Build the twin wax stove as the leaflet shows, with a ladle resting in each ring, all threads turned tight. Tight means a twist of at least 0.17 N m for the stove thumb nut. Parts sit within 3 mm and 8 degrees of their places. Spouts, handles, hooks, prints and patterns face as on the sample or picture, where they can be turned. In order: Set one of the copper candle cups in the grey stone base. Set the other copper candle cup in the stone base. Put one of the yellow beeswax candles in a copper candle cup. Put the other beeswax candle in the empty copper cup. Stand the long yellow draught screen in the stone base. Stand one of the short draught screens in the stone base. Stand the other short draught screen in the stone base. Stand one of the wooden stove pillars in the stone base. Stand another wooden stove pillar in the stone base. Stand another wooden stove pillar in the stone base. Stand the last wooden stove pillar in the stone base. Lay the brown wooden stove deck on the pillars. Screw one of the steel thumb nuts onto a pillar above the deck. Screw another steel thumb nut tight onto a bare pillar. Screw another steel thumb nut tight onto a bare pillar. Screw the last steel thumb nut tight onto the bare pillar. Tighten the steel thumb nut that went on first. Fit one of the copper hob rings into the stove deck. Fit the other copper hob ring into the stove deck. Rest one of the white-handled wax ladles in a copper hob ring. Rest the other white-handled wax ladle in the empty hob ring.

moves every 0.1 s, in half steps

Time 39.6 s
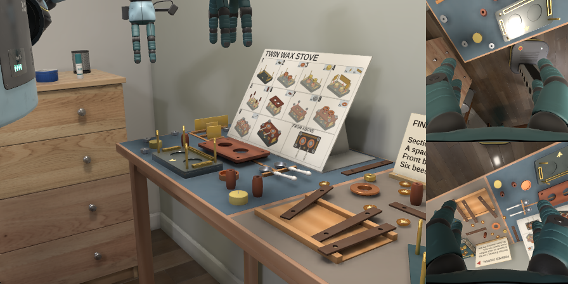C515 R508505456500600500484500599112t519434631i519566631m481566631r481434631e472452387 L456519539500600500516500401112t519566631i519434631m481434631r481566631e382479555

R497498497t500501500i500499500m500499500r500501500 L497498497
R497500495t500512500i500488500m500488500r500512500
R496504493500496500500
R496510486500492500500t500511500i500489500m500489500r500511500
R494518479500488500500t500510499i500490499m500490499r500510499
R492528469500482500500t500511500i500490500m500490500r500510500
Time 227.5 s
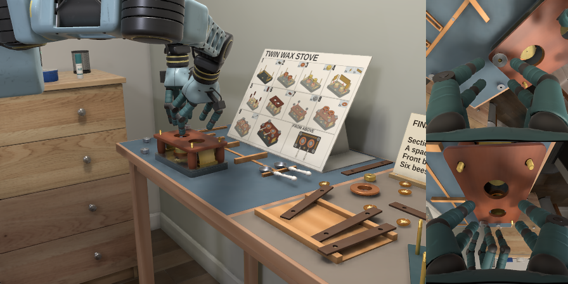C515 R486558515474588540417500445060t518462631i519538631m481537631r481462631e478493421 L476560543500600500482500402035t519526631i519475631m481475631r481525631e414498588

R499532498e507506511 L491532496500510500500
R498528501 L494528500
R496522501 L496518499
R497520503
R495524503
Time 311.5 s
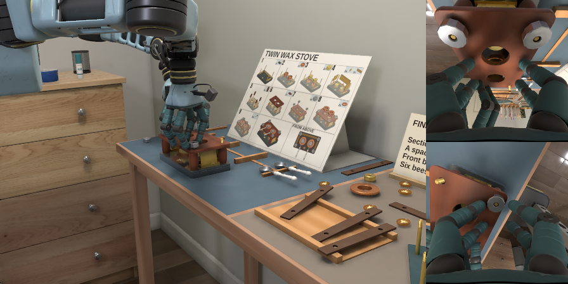C515 R483564499499600500449499414031t518476631i519524631m481523631r481477631e480490426 L483563523525588460585500552061t519538631i519461631m481462631r481538631e411499592

R494500479502360499500 Li500505502
R499500480500360500500
R505500480500360500500
R509500481500360500500 Li500505501
R512502482500360500500e491496482
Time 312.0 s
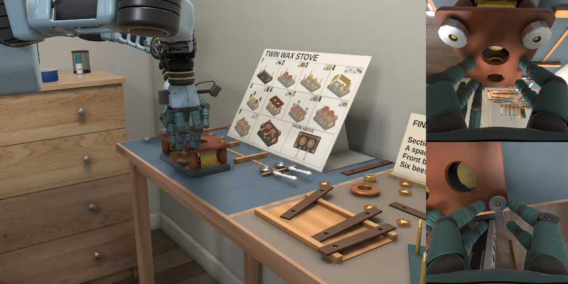C515 R483564495500600500545500411031t518476631i519524631m481523631r481477631e478490421 L483563524525588459585500552061t519538631i519461631m481462631r481538631e411498592

R514502484500360500500e493494489
R519500487500360500500
R520502491500360500500 Lt501497500
R524500496500360500500 Li500506501
R521502501500370500500
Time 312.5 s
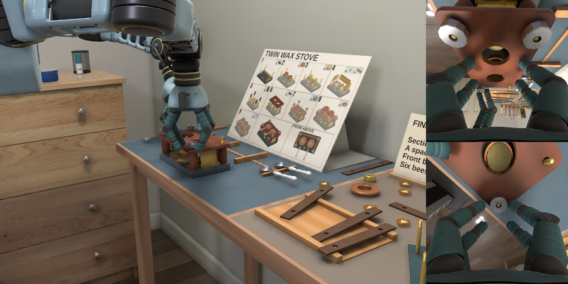C515 R486564492500600500598500481031t518476631i519524631m481523631r481477631e477490419 L483563523525588459585500552061t519538631i519462631m481462631r481538631e411499592

R518502504500394500500
R511502503500424500500t500510500i500495500m500495500r500504500
R507502502500458500500
Rt500504500i500495500m500495500r500504500
Rt500501500i500499500m500495500r500504500
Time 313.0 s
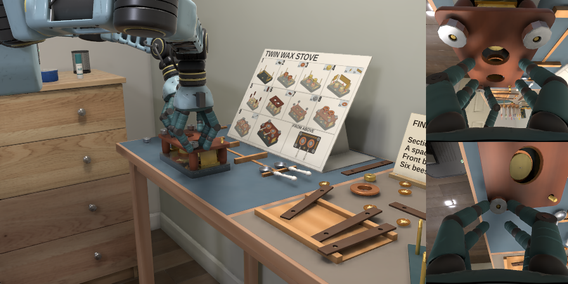C515 R489565492500600500591500542021t518483631i519521632m481519631r481480631e477490419 L483563523524588459585500552061t519538631i519461631m481462631r481538631e411499592

Rt500499500m500495500r500504500
Rr500504500 Li500506500
Rt500502499i500495498m500497499r500502499
Rt500508497i500485495m500489495r500510496 Li500507500
Rt500514495i500477491m500481491r500518492
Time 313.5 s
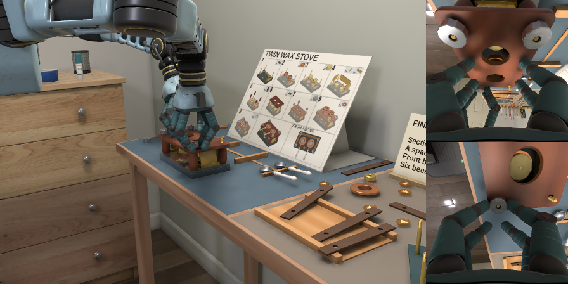C515 R489565492500600500591500542020t518483631i519520631m481513630r481485630e477490420 L483563523525588459585500552061t519538631i519461631m481462631r481538631e411499592

Rt500516493i500474489m500480489r500520490
R498500501500510500500m500485493r500515493e500492500
R496500499500532500500m500488494
R489500499500564500500t500515494
R484500500498602501500
